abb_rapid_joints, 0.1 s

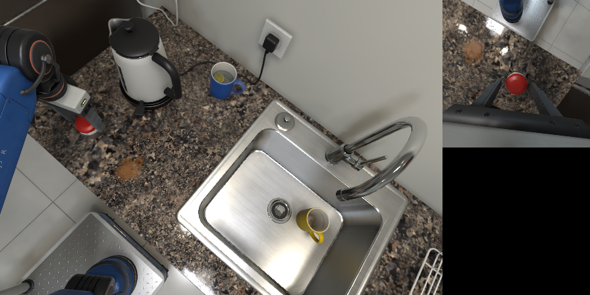R joints -33 -1 87 0 94 13, 707 211 974, -1 0 -100, -34 94 0, 80. Camera 691 -197 1619, 30 11 -95, 63 -77 11
MoveAbsJ [-32.9,-0.9,87.2,0.0,94.0,13.0], vmax, fine, tool0;
g_MoveTo 80.5;

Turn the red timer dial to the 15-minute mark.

MoveAbsJ [-32.9,-0.9,88.0,-0.1,93.2,13.0], vmax, fine, tool0;
